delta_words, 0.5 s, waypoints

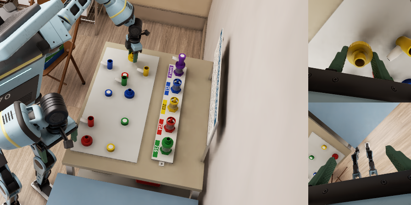R -190 1108 711, 0 100 0, -68 0 -73, 110. L 48 1478 1566, 0 100 -1, 44 -1 -90, 50. Base. Camera 1534, 9 76 64, 99 -11 0

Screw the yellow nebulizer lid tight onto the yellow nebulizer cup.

R right 1 L right 77 up 38 near 111 tipnear 2 ccw 36 close 6 B500500500
